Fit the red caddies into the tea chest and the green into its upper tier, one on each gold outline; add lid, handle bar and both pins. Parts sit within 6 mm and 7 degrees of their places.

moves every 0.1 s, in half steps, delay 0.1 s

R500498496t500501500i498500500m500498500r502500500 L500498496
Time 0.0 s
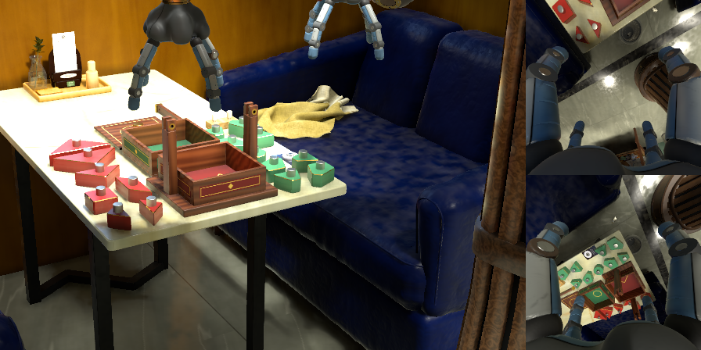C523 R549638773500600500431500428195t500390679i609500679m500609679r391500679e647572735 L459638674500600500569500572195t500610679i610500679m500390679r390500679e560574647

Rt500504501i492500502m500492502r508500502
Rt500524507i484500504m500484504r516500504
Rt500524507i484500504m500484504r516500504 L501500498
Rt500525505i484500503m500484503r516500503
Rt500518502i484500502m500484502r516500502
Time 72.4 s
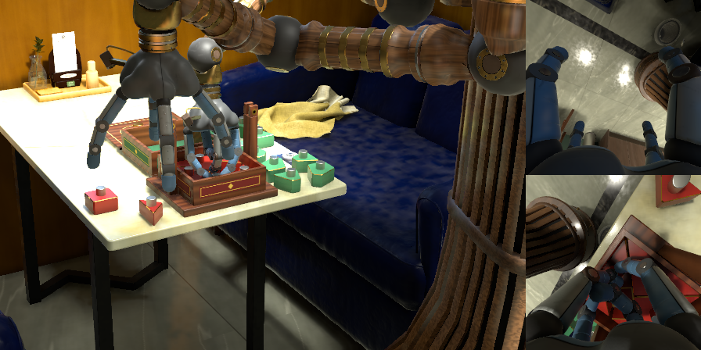C523 R474709734509597476465525590000t500511660i517500677m500475613r480500679e527592821 L461638587500600500479500598195t500610679i610500679m500390679r390500679e511611666

Rt500502498i507500500r493500500
Ri507500500r496500500
Rt500501500i504500501r500500501
Ri501500501r502500500
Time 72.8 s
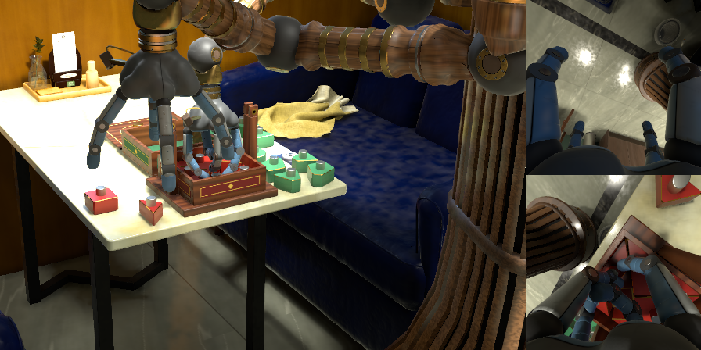C523 R474709734509597476465525590000t500513658i524500677m500475613r474500679e527592821 L461638587500600500479500598195t500610679i610500679m500390679r390500679e511611666

Rt500500501
Rt500500501
Rt500501500i499500501
Rt500503496
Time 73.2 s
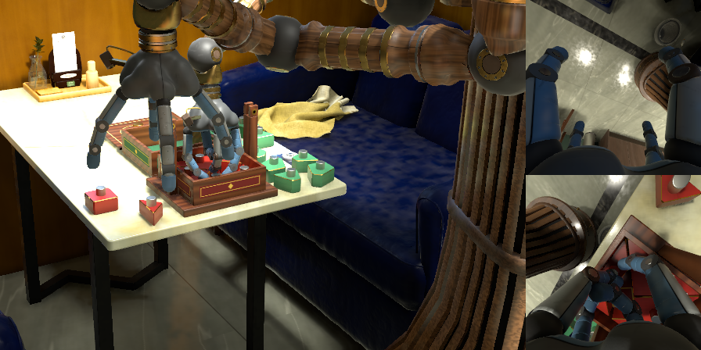C523 R474709734509597476465525590000t500511661i525500678m500475613r475500679e527592821 L461638587500600500479500598195t500610679i610500679m500390679r390500679e511611666

Rt500503496
Rt500503496
Rt500503497
R503492499
R503482499t500502498
R501458498
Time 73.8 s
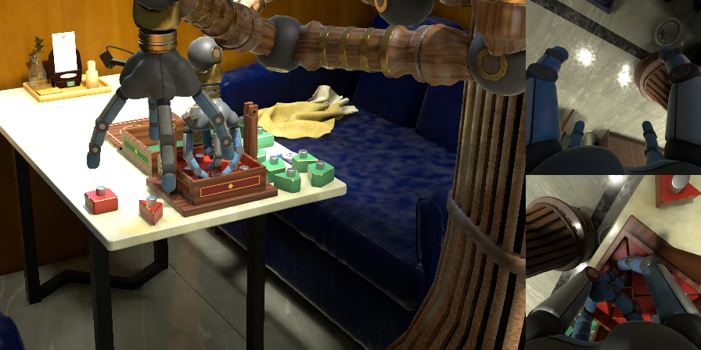C523 R474707734509597476465525590000t500513657i524500679m500475613r475500679e528590821 L461638587500600500479500598195t500610679i610500679m500390679r390500679e511611666

R501434498t500501499e507458499
R500412496500498500500t500501500e510444498
R492396489500494500500e505444494
R472392471501488498500t500501501e478452480
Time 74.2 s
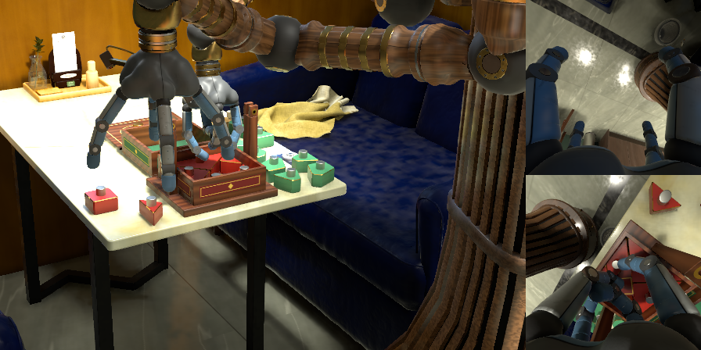C523 R473688733509597477464525590000t500513657i524500679m500475613r475500679e530578821 L461638587500600500479500598195t500610679i610500679m500390679r390500679e511610666

R450394453499478497500t500500501e447462463
R423408439499468497500t500500501e418482448
R405430435498462499500t500500501e400500435
R399480443500458500500t500501500e392530429
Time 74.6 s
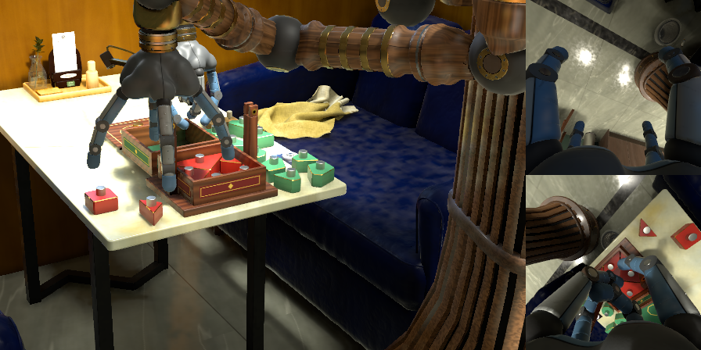C523 R460670723514597479448525582000t500511660i524500679m500475613r475500679e520572814 L461638586500600500479500598195t500610679i610500679m500390679r390500679e511611666

R394530457500458500500t500503496e392556424
R393572474500458500500t500503496e401576424
R390596488499458502500t500503496e411590423
R390606501501460503500t500503497e422590419
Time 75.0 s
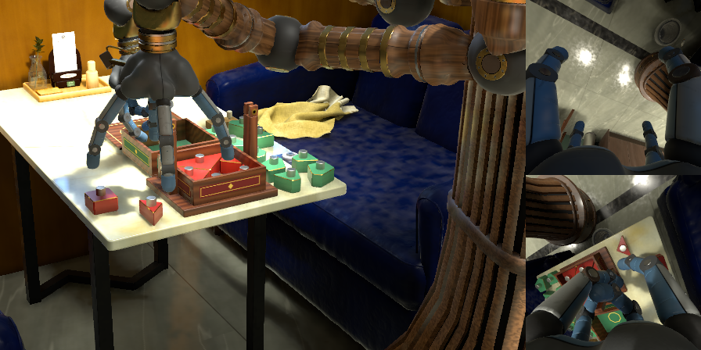C523 R432682716522596484423527557000t500512658i524500679m500475613r475500679e493587794 L461638587500600500479500598195t500610679i610500679m500390679r390500679e512611666

R393604514501462503500e431584414
R403592524501466503500t500502498e446578420
R419578529502470505500e458566428
R446552523502480505500t500501499e471542446
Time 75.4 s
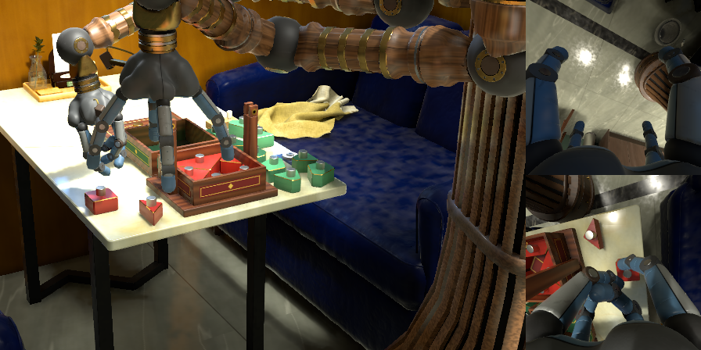C523 R410702721526596489410528535000t500513657i524500679m500475613r475500679e481604777 L461638586500600500479500598195t500610679i610500679m500390679r390500679e512611666

R476526513503490504500t500501500
R493510505
Rt500501501
Rt500500501
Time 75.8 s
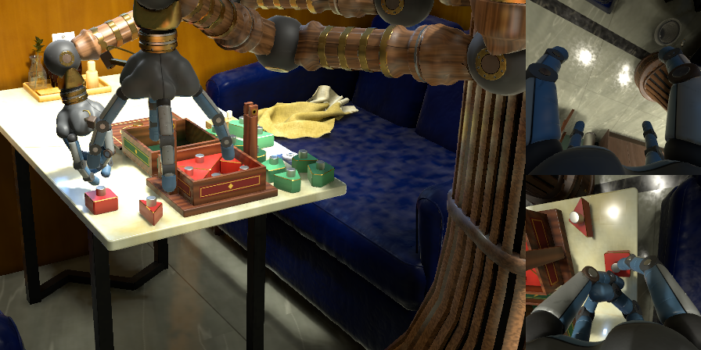C523 R407705723525596491409527531000t500513658i524500679m500475613r475500679e479606773 L461638587500600500479500598195t500610679i610500679m500390679r390500679e512611666

Rt500500501
R503500499t500500501
R503504499t500501500
R503510499t500503496
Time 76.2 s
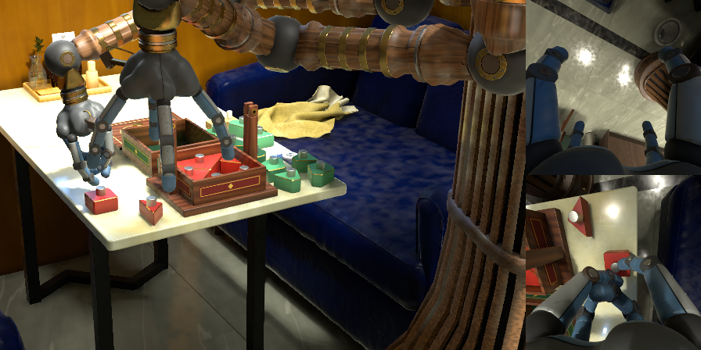C523 R407706723525596492409526531000t500511661i524500679m500475613r475500679e479606773 L461638587500600500479500598195t500610679i610500679m500390679r390500679e512611666

R501522498t500503496
R501532498501498503500t500503496
R504530497t500503497
R504518497
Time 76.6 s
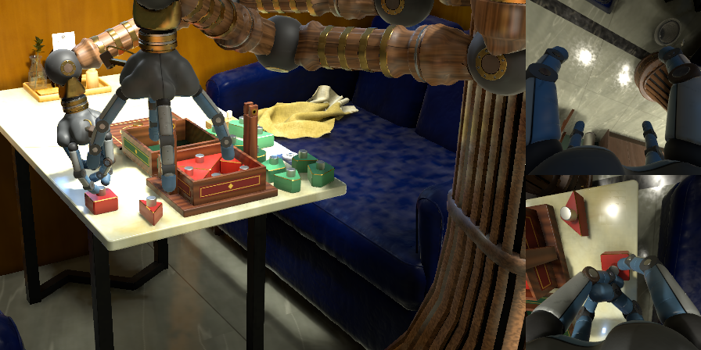C523 R407713723524597492408526530000t500513658i524500679m500475613r475500679e479610772 L461638587500600500479500598195t500610679i610500679m500390679r390500679e512611666

Rt500502498
R503498499
Rt500501499
Rt500501500
Ri501501500r507500500
Rt500501501i493500500r509500498
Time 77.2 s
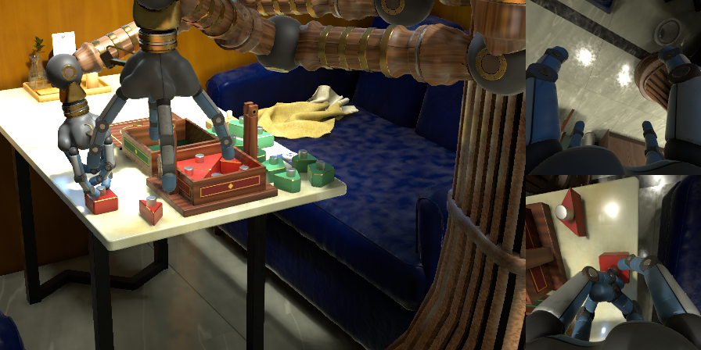C523 R407714723524597492408525530000t500513657i524500679m500475613r475500679e479611772 L461638587500600500479500598195t500610679i610500679m500390679r390500679e512611666

Rt500500501i490500497r510500496
Rt500500501r512500494
Rt500500501r513500493
Rt500501500r513500492
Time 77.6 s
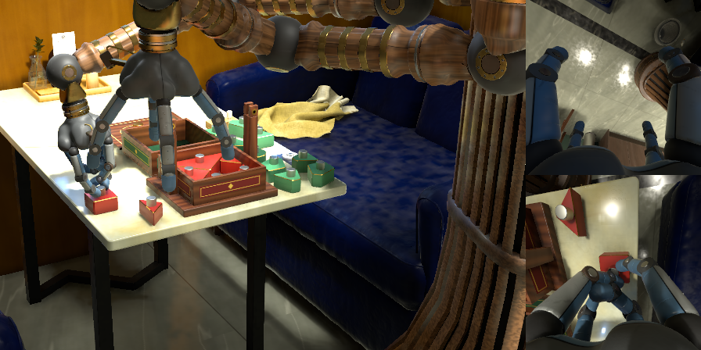C523 R407714723524597492408525530000t500512659i520500679m500475613r482500678e479611772 L461638587500600500479500598195t500610679i610500679m500390679r390500679e512611666

Rt500503496r512500493
Rt500503496
Rt500503496i493500497
hold
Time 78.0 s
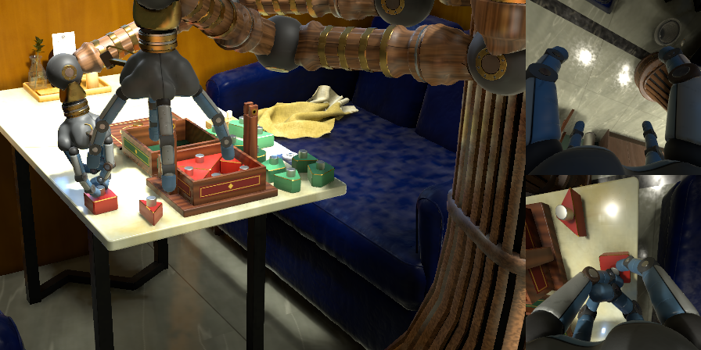C523 R407713723524597492408525530000t500512658i521500679m500475613r483500677e479611772 L461638587500600500479500598195t500610679i610500679m500390679r390500679e512611666

hold
R505490509
R510478525500496500500
R522448560500488500500e515464537
R533420592500480500500
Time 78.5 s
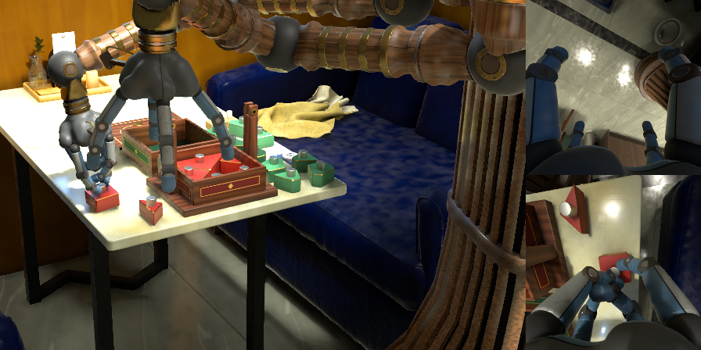C523 R407712725524597492408525529000t500513657i522499680m500475613r484501676e480610775 L461638586500600500479500598195t500610679i610500679m500390679r390500679e512611666

R546404610500474500500
R561406611501472498500e558440580 Le497504496
R571428600501472498500e560446572
R578456581499470497500e562462564
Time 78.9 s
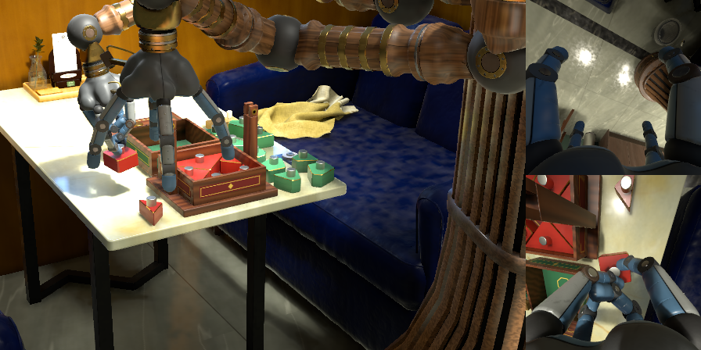C523 R417693748524597497404524512000t500513657i522499680m500475613r485501676e492595793 L461638587500600500479500598195t500610679i610500679m500390679r390500679e512610666

R587478563499470497500
R595490547501470498500
R604494529501470498500e561478548
R613498511501470498500e561480544
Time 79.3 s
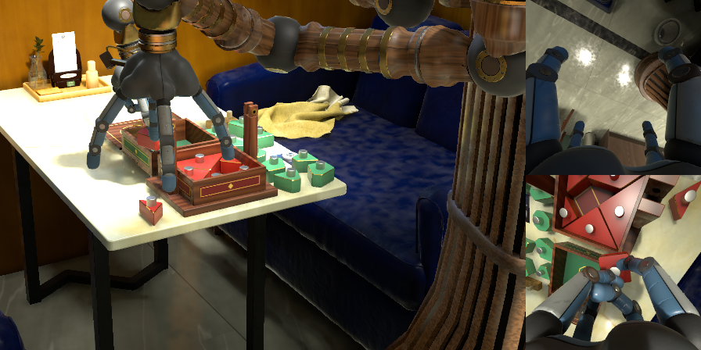C523 R436687763524597503404524489000t500512658i522499680m500475613r485501676e508588808 L461638587500600500479500598195t500610679i610500679m500390679r390500679e511611666

R622498493501470498500e559482538
R628498476499470497500e556482532
R622500466499474497500e546488525
R605506463499478497500e529494514
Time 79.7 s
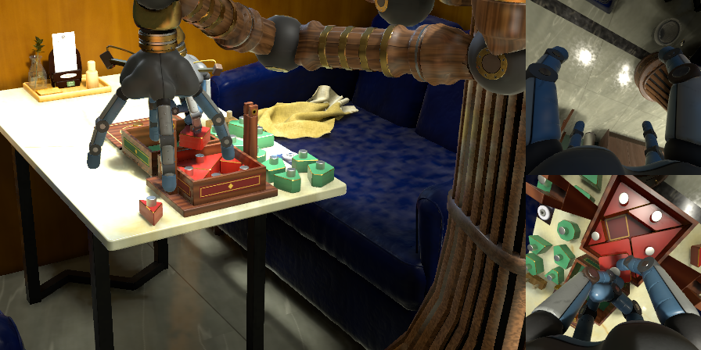C523 R463688763523597509409524467000t500512658i522499680m500475613r485501676e523582818 L461638587500600500479500598195t500610679i610500679m500390679r390500679e511611666

R573514469499486497500
R538518481499494497500
R515512492
hold
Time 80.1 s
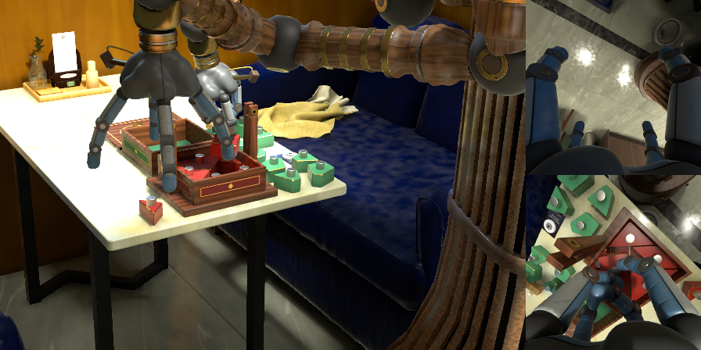C523 R479691757522597511413525457000t500513657i522499680m500475613r485501676e528582820 L461638586500600500479500598195t500610679i610500679m500390679r390500679e511611666

hold
hold
R502496501495504497500
R500498504487508494500
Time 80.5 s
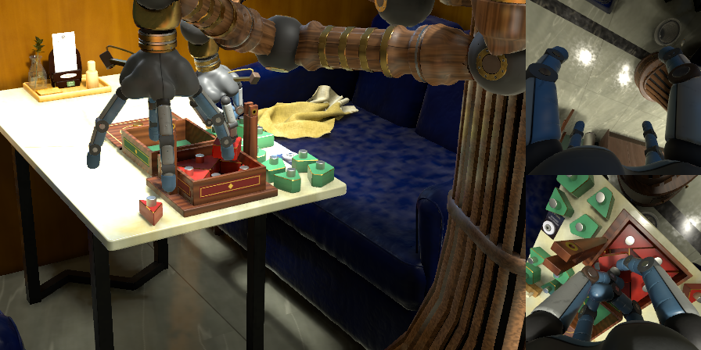C523 R479691757523597511413525457000t500513657i522499680m500475613r485501676e528582820 L461638587500600500479500598195t500610679i610500679m500390679r390500679e511611666

R499502506486512493500 L503498499
R499508506487512494500
R501522503492506498500
R503536499
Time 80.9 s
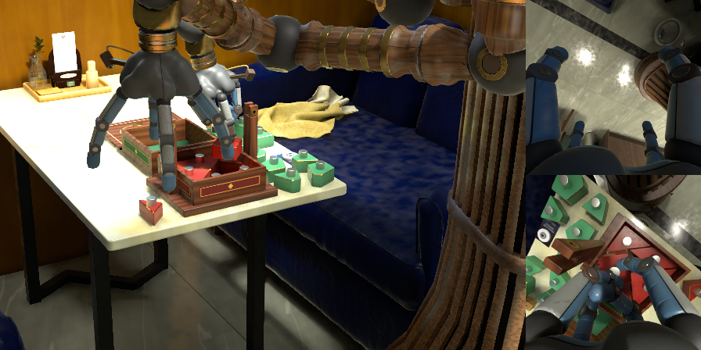C523 R479692758528596500411525461000t500512658i522499680m500475613r485501676e532587823 L461638587500600500479500598195t500610679i610500679m500390679r390500679e511611666

R503544499500500500500e487532496
R501546498e483526494
R504542497
R503536499
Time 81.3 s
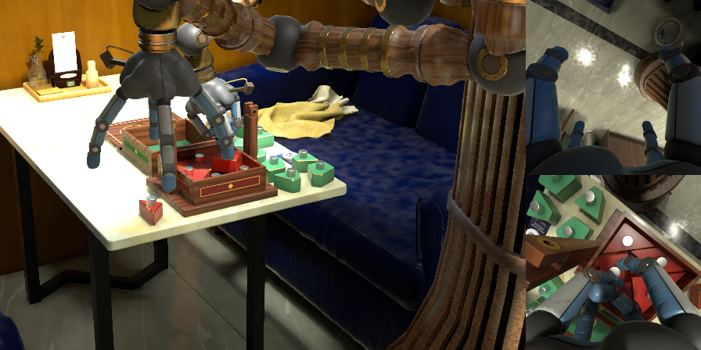C523 R479702758528596498411526461000t500512658i522499680m500475613r485501676e531593823 L461638586500600500479500598195t500610679i610500679m500390679r390500679e511610666

R504524500
R503512499
R503504499
hold
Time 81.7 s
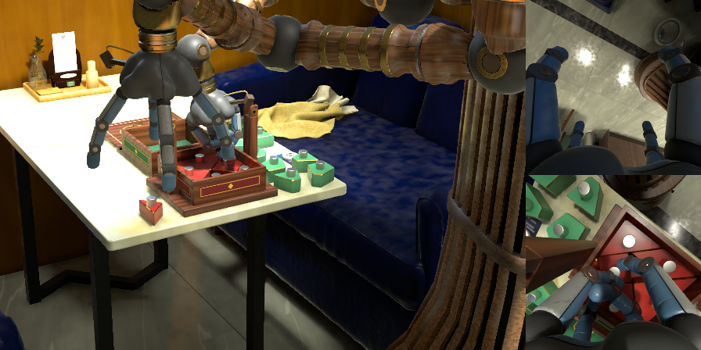C523 R479709758528596498411525461000t500513657i522499680m500475613r485501676e530597822 L461638587500600500479500598195t500610679i610500679m500390679r390500679e512610666

hold
Rt500500502i505501500r493500500
Rt500500503i507502500
Rt500501501
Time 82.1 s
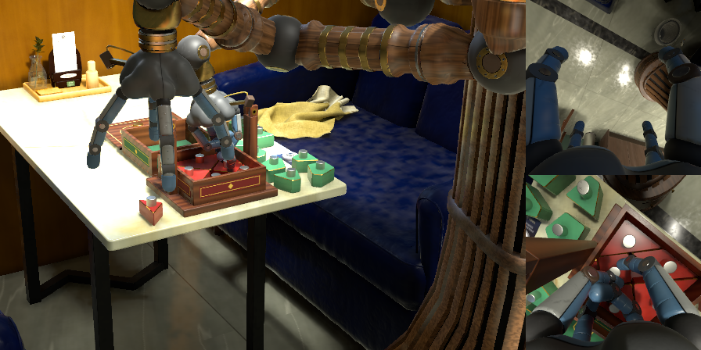C523 R479709758528596498411525461000t500512659i524500680m500475613r483501676e530597823 L461638587500600500479500598195t500610679i610500679m500390679r390500679e511610666

Rt500503496i502501499r493500500
Rt500503496i498499499r494500501
Rt500503496r497499502
Rt500502497i498499500r500499502
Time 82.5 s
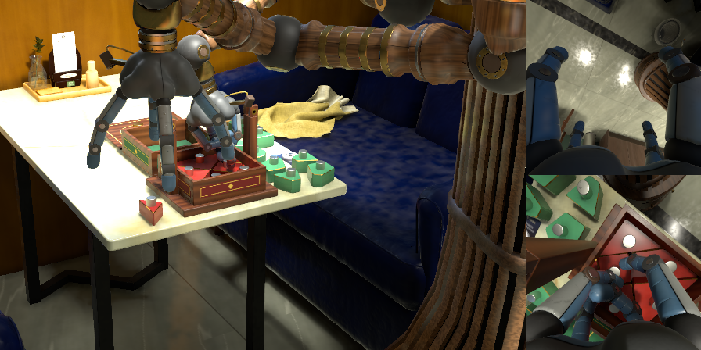C523 R479709758528596498411525461000t500512658i526500679m500475613r475501676e530597823 L461638587500600500479500598195t500610679i610500679m500390679r390500679e511610666

Rr504499501
R504500497r504499500
Rr503499501
Rr499500502
Rt500501500r495501504
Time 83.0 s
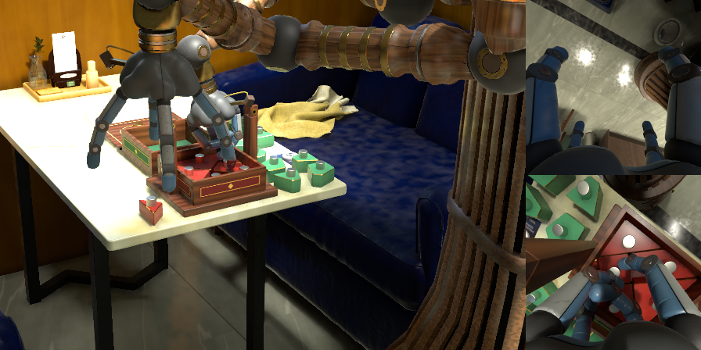C523 R480709758528596498411525461000t500513657i525500679m500475613r480499677e530597822 L461638587500600500479500598195t500610679i610500679m500390679r390500679e512610666

R503498499r489503504
R503490499t500501501r488504504
R503480495t500500501r490504502
R509462473499498502500t500500501r491503501
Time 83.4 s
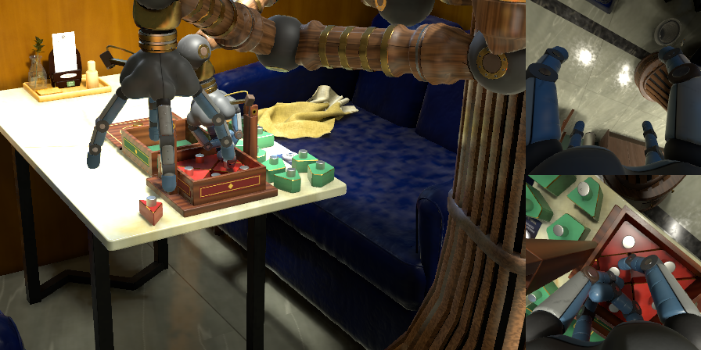C523 R480708758528596498411525461000t500513658i525500679m500475613r474501679e531597823 L461638586500600500479500598195t500610679i610500679m500390679r390500679e512610666

R516448445500498504500t500500501r501499499e487472494
R522458410501496507500t500501500r505497499e461484479
R519478385500494509500t500503496r507497499e440500468
R508492381499494511500e426512456
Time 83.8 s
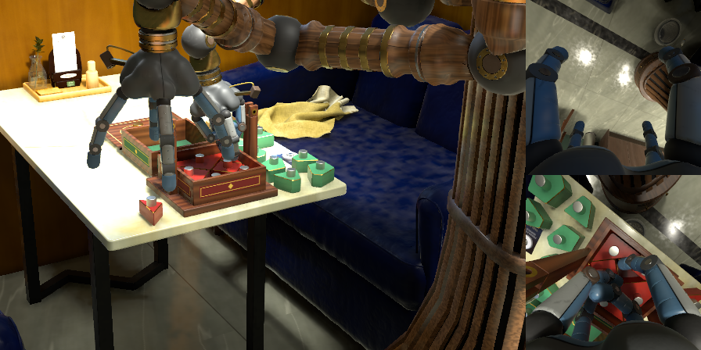C523 R482699746524597499411522460000t500511661i525500679m500475613r470502680e527592821 L461638587500600500479500598195t500610679i610500679m500390679r390500679e511611666

R492496389499494511500e422520450
R476498403499494511500t500502497e426518450
R460498418498494513500t500502498e433516447
R440498432498494513500e442512451 Le500504500
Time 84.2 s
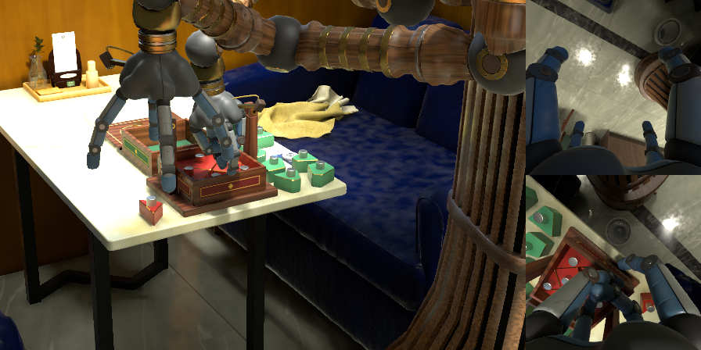C523 R478698719515599501412514455000t500513657i525500679m500475613r475500679e506595807 L461638587500600500479500598195t500610679i610500679m500390679r390500679e512611666

R424498447498494513500e448512452
R403498465498494513500t500501500e458510459
R390502479498492513500e464514464
R389516494498494513500t500501500e470516470
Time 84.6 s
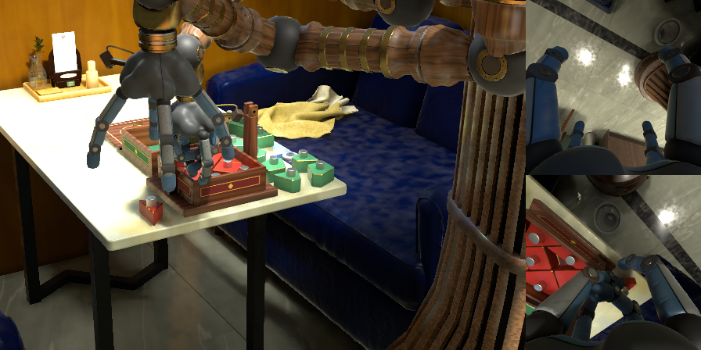C523 R459699709507600501413506451000t500513657i525500679m500475613r475500679e496597797 L461638586500600500479500598195t500610679i610500679m500390679r390500679e512611666

R400532504499496511500t500501500e476524472
R433534505498496508500t500500501e485530481
R465522503t500500501
R489510504t500500502
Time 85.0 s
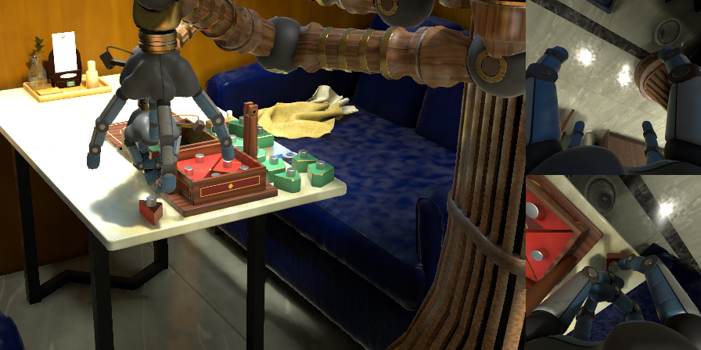C523 R439705709502600500415501448000t500513659i525500679m500475613r475500679e492601793 L461638587500600500479500598195t500610679i610500679m500390679r390500679e512610666

Rt500501500
R502498501t500503496
Rt500503496
Rt500503496
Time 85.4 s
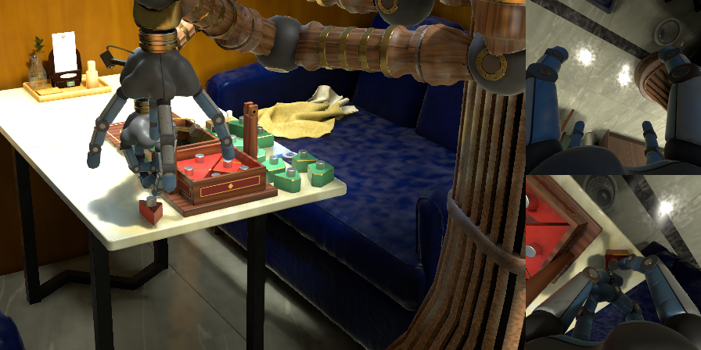C523 R439706710501600500415500447000t500512659i525500679m500475613r475500679e492602793 L461638587500600500479500598195t500610679i610500679m500390679r390500679e512611666

hold
R503500499
R503506499t500502498
R503516499
R501528498501500503500t500501499
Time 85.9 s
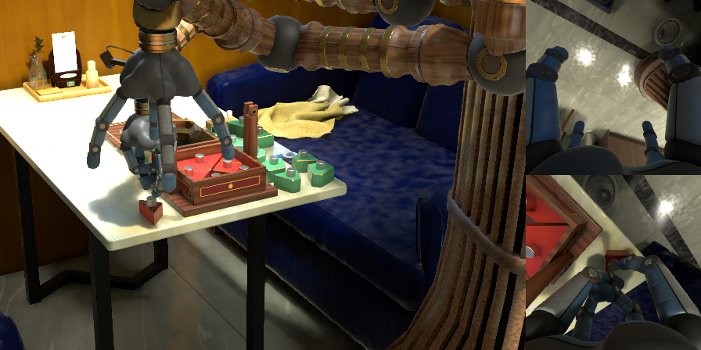C523 R439708710501600500415500447000t500513657i525500679m500475613r475500679e492603793 L461638587500600500479500598195t500610679i610500679m500390679r390500679e512611666

R500530500t500501500
R503520499
R503508499t500501501
Rt500500501
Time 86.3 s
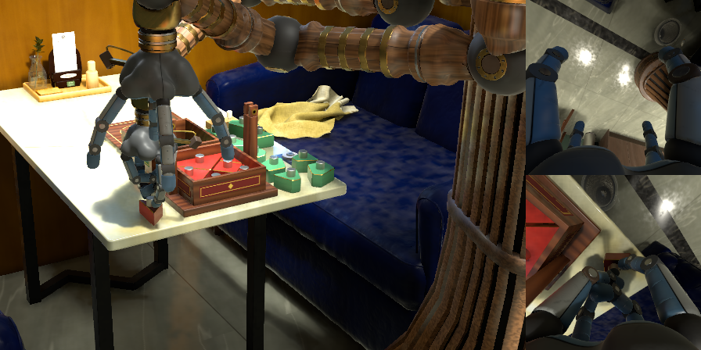C523 R438713710500600500415500448000t500513658i525500679m500475613r475500679e492606792 L461638587500600500479500598195t500610679i610500679m500390679r390500679e512611666

R503498499t500500501
Rt500500501
Rt500501500
Rt500503496i493500500r507500500
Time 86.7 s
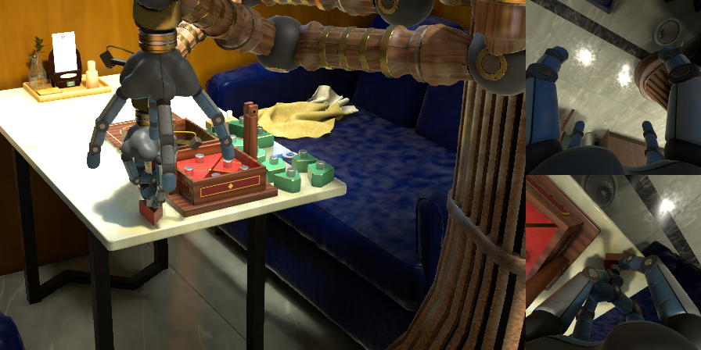C523 R439713710500600500415500448000t500511661i525500679m500475613r475500679e492607792 L461638587500600500479500598195t500610679i610500679m500390679r390500679e512611666

Rt500503496i491500498r510500497
Rt500503496i490500497r511500496
Rt500503497i488500495r512500494
Ri487500493r513500493
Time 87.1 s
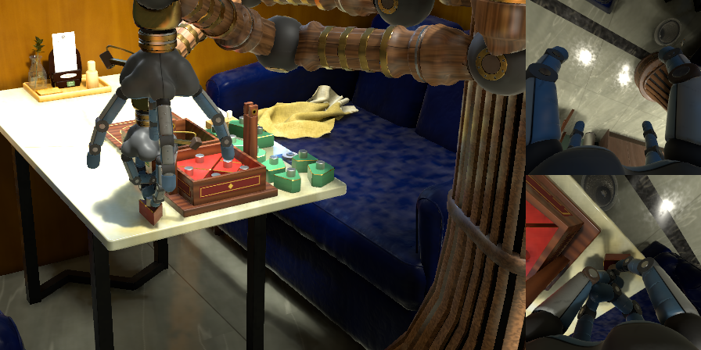C523 R439713710500600500415500448000t500512658i520500678m500475613r481500678e492607792 L461638587500600500479500598195t500610679i610500679m500390679r390500679e512611666

Rt500502498
Ri488500494r513500493
Rt500501499
Rt500501500
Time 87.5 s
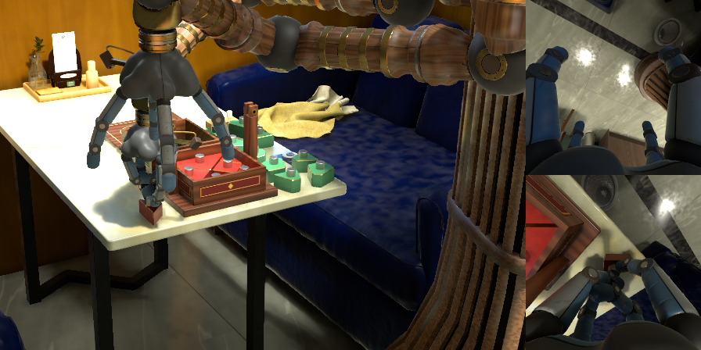C523 R439713710500600500415500448000t500513656i519500678m500475613r482500678e492607792 L461638587500600500479500598195t500610679i610500679m500390679r390500679e512611666

hold
hold
R513490495500496500500
R529478492500488500500e501484503
R560452483500472500500e507462512
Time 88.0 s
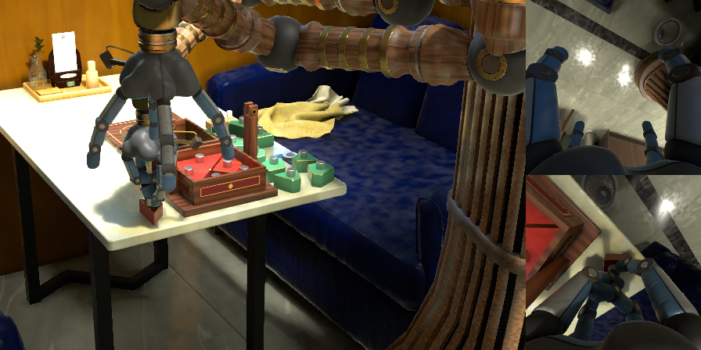C523 R440713709500600500416500446000t500513657i519500678m500475613r482500678e492606793 L461638587500600500479500598195t500610679i610500679m500390679r390500679e512611666

R592426476500456500500e513448520
R609408483500442500500e524436528
R612406495500434500500e530432526
R598430513501430498500e536444531
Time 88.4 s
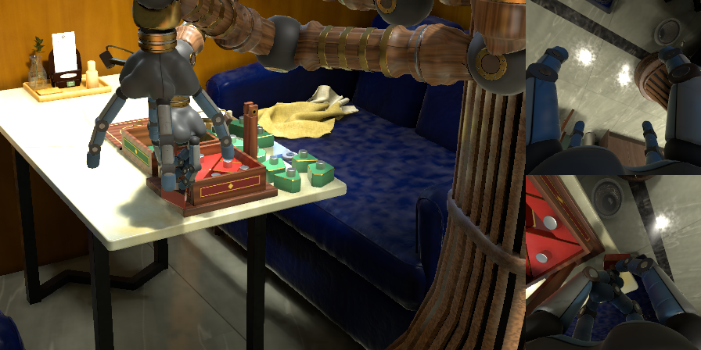C523 R457698706499600500437499423000t500512658i519500678m500475613r482500678e496594797 L461638586500600500479500598195t500610679i610500679m500390679r390500679e512610666

R581456531502430496500e542460537
R559478552499430497500e557472546
R541494567499430497500e567478553
R522498582501434498500e573480552
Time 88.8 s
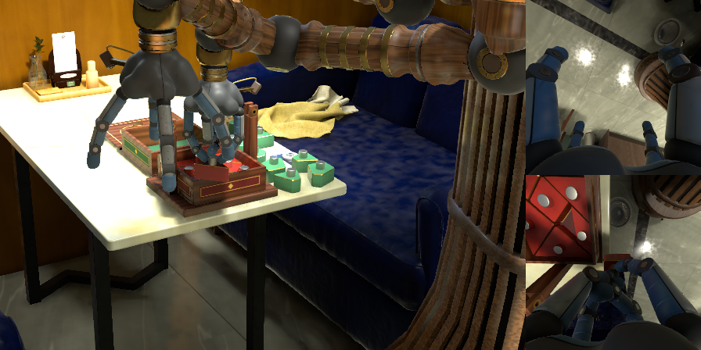C523 R475687712498600499486499401000t500513658i519500679m500475613r482500678e507583806 L461638586500600500479500598195t500610679i610500679m500390679r390500679e512611666

R506498592501438498500e579480552
R493500599501442498500e578484545
R483506601501448498500e569488536
R482512576502462501500
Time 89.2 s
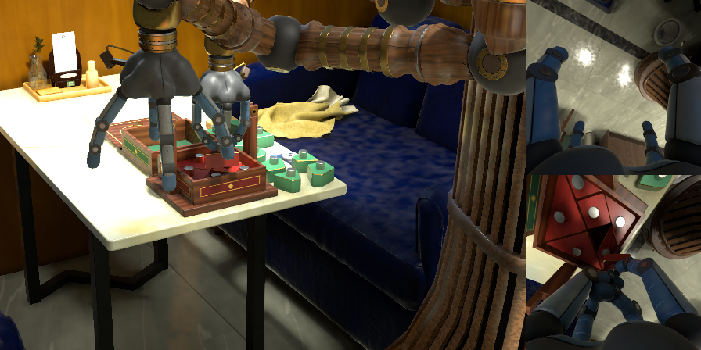C523 R477688736500600499539499408000t500513657i519500679m500475613r482500678e529578820 L461638587500600500479500598195t500610679i610500679m500390679r390500679e511611666

R489518544502480501500
R496514516502492501500
hold
hold
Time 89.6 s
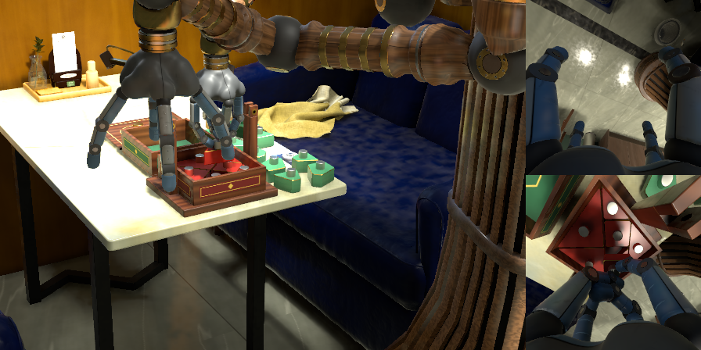C523 R474691745500600499552499414000t500513658i519500679m500475613r482500678e532579821 L461638587500600500479500598195t500610679i610500679m500390679r390500679e511611666

R503496499
hold
R500500500502498501500
R501506498503496499500
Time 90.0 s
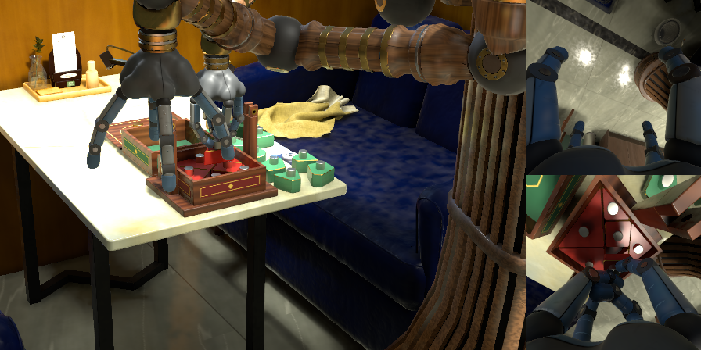C523 R474691745500600500552500414000t500512658i519500679m500475613r482500678e532579821 L461638587500600500479500598195t500610679i610500679m500390679r390500679e511611666

R501518498
R501532498503498499500
R503542499
R503546499e484532496
